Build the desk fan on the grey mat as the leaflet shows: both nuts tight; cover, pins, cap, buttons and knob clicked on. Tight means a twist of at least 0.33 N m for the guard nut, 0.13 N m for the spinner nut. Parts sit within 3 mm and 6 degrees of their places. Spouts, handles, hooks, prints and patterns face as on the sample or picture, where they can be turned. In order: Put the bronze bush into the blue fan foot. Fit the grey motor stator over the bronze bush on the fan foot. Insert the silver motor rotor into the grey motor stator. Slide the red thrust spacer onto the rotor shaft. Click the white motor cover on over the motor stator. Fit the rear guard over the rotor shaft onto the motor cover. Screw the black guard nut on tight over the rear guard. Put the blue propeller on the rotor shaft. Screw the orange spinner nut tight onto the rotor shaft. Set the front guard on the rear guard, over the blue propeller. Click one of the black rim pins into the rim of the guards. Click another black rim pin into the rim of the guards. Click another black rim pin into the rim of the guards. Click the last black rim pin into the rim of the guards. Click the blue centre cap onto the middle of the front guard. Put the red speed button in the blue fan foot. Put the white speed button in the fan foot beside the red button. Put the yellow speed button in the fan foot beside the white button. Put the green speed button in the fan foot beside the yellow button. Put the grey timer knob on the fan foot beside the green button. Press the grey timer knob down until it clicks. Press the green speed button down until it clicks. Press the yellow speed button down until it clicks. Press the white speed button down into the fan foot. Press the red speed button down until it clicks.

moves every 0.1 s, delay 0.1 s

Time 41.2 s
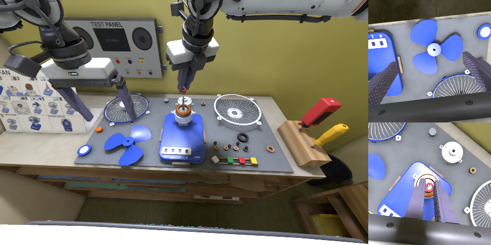C550 R495569349483593533588500547016e573503291 L440574315500600500400500499128e380508271

hold
hold
hold
R500505500
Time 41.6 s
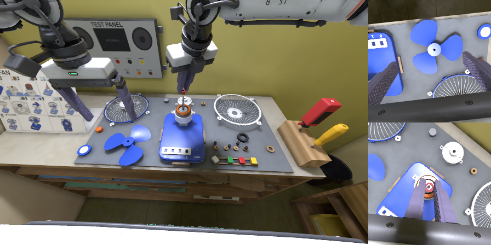C550 R495570349483593533588500547016e573504291 L440574315500600500400500499128e380508271

R501511500
R501514500
R500515500
R500518500
